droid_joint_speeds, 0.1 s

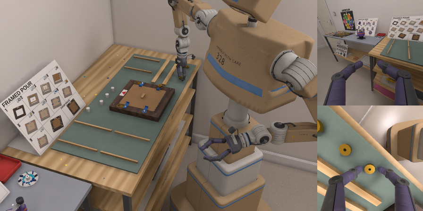R joints 9 101 -108 115 9 -14 5, -20 -534 827, 0 0 -100, 19 98 0, 37, tips 0 -27 146, 0 27 147. L joints -34 27 -27 130 16 -15 95, 330 179 970, 91 -33 -27, -34 -94 0, 34, tips 0 25 146, 0 -25 146. Torso joints 589. Base. Camera 968 905 1937, -40 -69 -61, -87 50 1

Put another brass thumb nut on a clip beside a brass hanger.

[0.00, -0.01, 0.00, -0.01, 0.00, 0.00, 0.00, 0.89, 0.000, 0.031, 0.000, 0.000, -0.034, 0.000, 0.00, 0.00, 0.00, 0.00, 0.00, 0.00, 0.00, 0.73, 0.000, 0.000, 0.000, 0.000, 0.000, 0.000, 0.000, 0.000, 0.000, 0.00]
